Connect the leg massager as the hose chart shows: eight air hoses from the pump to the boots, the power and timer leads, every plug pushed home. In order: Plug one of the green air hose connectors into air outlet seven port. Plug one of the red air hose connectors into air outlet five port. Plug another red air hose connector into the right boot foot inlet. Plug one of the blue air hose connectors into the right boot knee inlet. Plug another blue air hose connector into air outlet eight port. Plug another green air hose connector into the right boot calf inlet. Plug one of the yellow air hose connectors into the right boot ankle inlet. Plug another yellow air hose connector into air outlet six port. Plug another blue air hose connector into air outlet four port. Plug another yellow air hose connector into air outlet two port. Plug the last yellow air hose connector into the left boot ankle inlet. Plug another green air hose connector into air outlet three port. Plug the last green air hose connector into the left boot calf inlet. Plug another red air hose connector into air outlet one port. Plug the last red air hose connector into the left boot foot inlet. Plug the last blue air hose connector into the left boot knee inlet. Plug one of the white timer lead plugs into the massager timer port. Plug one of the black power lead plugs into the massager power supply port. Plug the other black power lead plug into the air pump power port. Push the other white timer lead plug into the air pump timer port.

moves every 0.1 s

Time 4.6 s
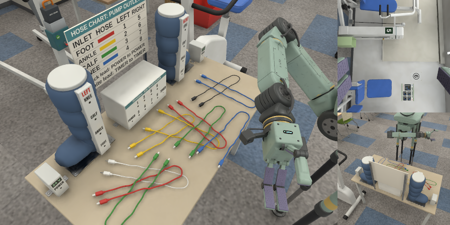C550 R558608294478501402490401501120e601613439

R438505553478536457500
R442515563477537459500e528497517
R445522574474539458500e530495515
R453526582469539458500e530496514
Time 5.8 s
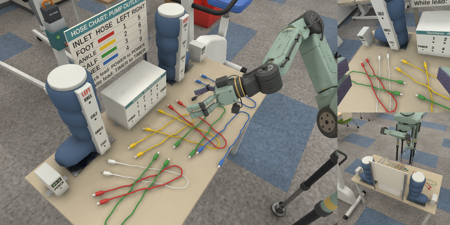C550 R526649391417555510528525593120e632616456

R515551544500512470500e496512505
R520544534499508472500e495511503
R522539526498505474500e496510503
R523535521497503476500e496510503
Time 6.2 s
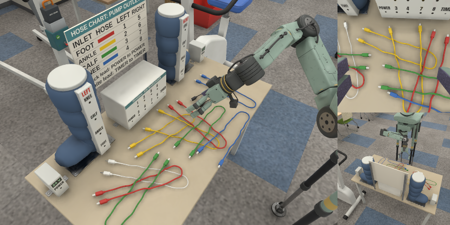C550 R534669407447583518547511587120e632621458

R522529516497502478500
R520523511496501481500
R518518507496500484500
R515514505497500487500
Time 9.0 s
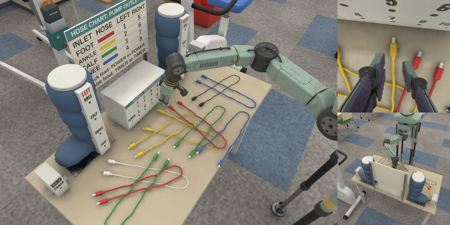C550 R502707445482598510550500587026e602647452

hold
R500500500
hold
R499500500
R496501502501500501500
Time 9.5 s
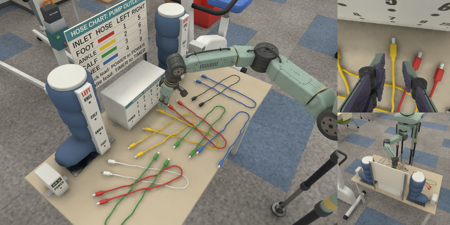C550 R502708445482598510550500587026e602647452

R494504503501500502500e499499499
R495510502
R496516501501500501500
R498523501
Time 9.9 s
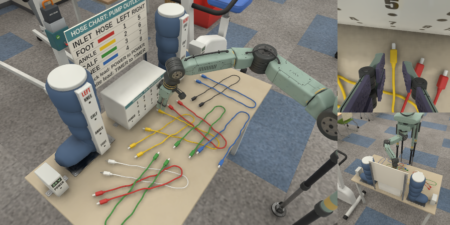C550 R500713446480597511550500587027e601648452

R499526501
R500524500
R500520500e500508500
R500512500e500504500
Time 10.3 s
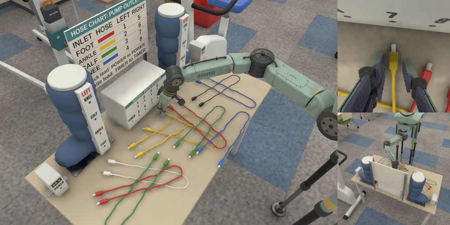C550 R500723446480597512550500587026e601653452

R500506500e500503500
hold
R500501500
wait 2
R500500500500500500480
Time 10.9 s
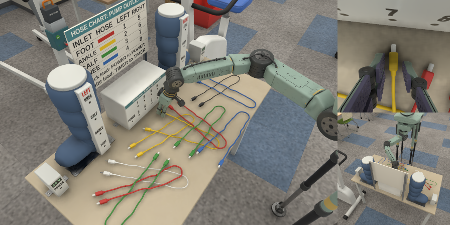C550 R500724446480597511550500587026e601654452

hold
hold
hold
hold
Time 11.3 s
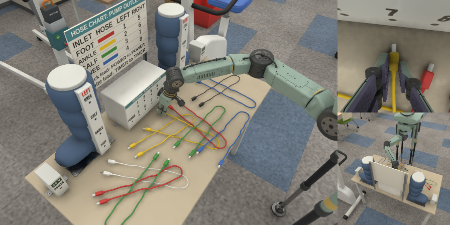C550 R500724446480597511550500587014e601654452

hold
R500499500
R500495500
R500491499
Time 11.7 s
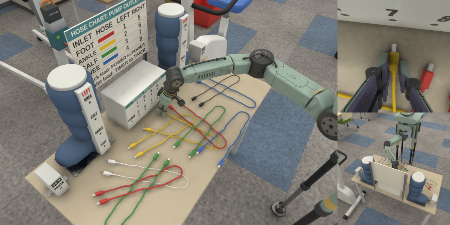C550 R500723446480597511550500587013e601654452

R499486495500497500500
R497484489500493500500
R493489480500486500500e495493496
R490498473500481500500
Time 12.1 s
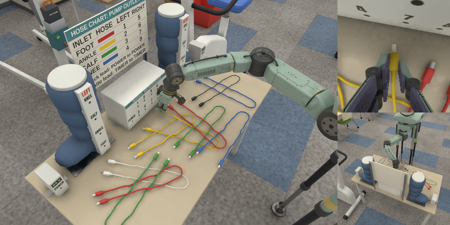C550 R498717441479597509541500591013e600651451

R490509471500480500500
R492516475499483500500
R495515483500488500500
R497510492500494500500
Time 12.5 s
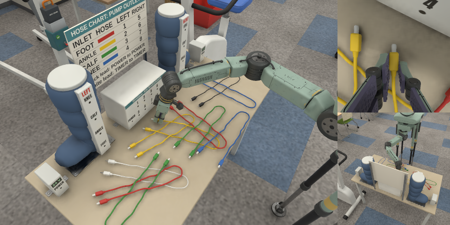C550 R495722431478597504517500599013e597655448

hold
hold
R500500500
hold
R500500500500500500514
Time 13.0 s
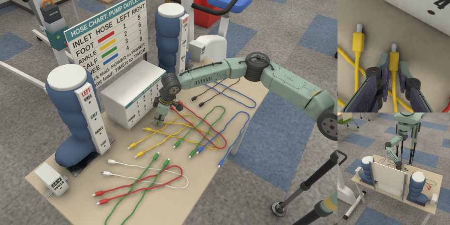C550 R494723430477597503515500599013e596656448

hold
hold
hold
hold
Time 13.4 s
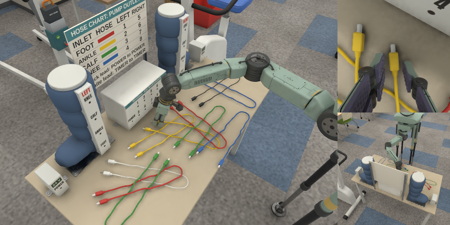C550 R494723430477597503515500599027e596656448

hold
hold
R502497499
R504491498
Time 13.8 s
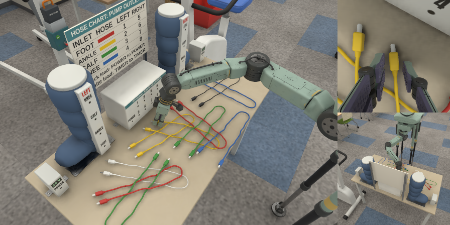C550 R495723430477597503515500599027e597656448

R509477497500499500500e506485505
R514463494500497500500e512478508
R521454487500491499500e516473509
R527455480500483498500
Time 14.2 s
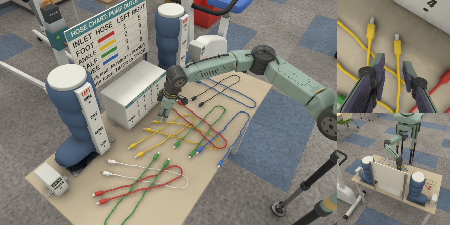C550 R501709427477597502509500600027e601647451

R529464473500472497500
R530474467500462497500e511491506
R529485463501457496500e506495503
R527492464501457496500e502499501
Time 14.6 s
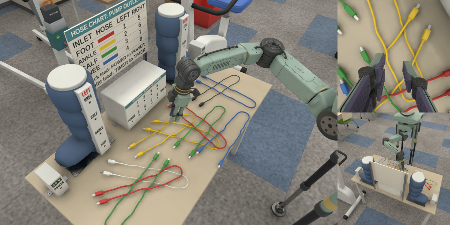C550 R513697414482598493461499592027e607642454

R521502469501464497500
R516511477501473497500
R510521485500483498500
R505527493500492499500
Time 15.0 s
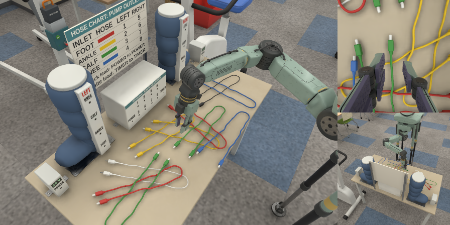C550 R520701404489599489427500569027e606646454

R502522498
R501514499
R500505500
Re500499500
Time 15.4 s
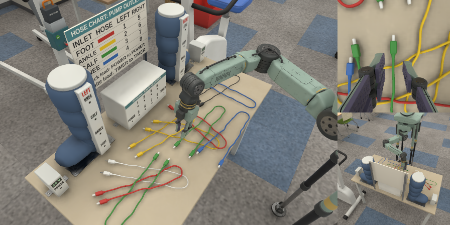C550 R521708404490599489426500567027e606650454

hold
hold
R497502497500500499500
R494504494
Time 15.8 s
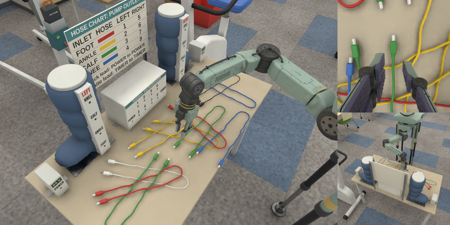C550 R520708403490599489426500567027e605649454

R494510493501500499500
R496516495
R498522497e498508499
R499526500e499509500
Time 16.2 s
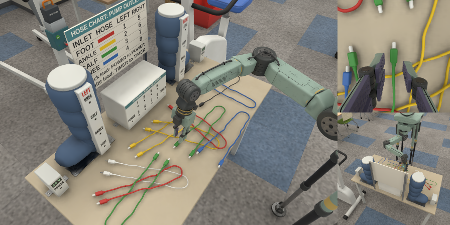C550 R518714401491599490426500567027e602652452

R500525500
R501520500
R500512500
R500506500
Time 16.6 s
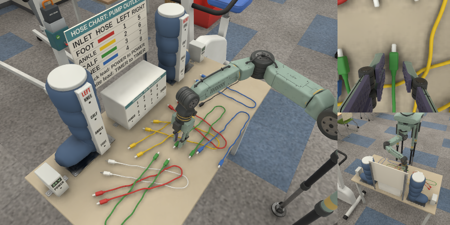C550 R518723401491599490426500567027e602656452

hold
hold
hold
R500500501500500500479
hold
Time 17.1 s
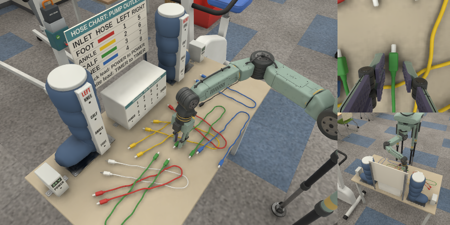C550 R518723401491599490426500567026e602657452

R500500500
hold
hold
hold
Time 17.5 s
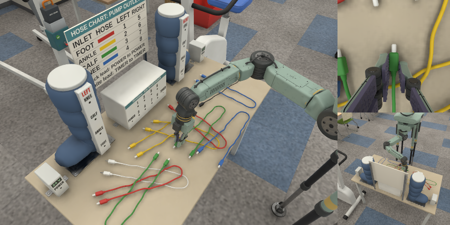C550 R518723401491599490426500567013e602657452

hold
hold
R500498500
R500495500
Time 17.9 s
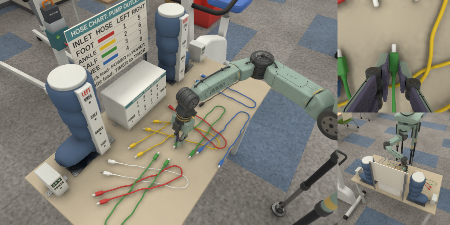C550 R518723401491599490426500567013e602656452

R500485500
R500471501500501500500e502484501
R498458504500504500500e503477501
R496449510499510500500e503473500
